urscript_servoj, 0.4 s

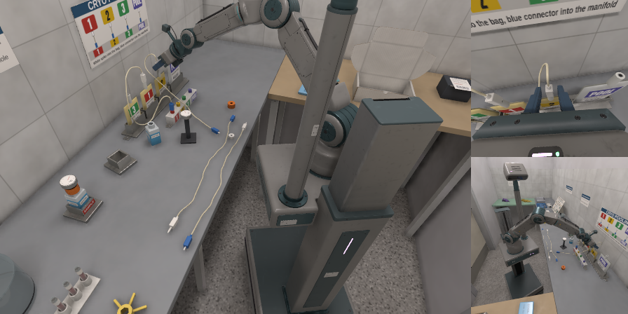R joints -32 44 24 80 -6 9 -14, 552 587 172, 37 68 -63, 88 -47 0, 32. Torso joints 515. Base. Camera -594 397 711, 72 -9 -69, -10 -99 3
servoj([-0.5601, 0.7597, 0.4103, 1.4007, -0.1075, 0.1657, -0.2421])
rq_move(181)
set_torso([0.515])
set_base([0.000, 0.000, 0.0000])

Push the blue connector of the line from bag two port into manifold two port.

servoj([-0.5300, 0.7027, 0.4249, 1.4698, -0.1010, 0.1868, -0.2421])
set_base([0.000, 0.000, 0.0002])
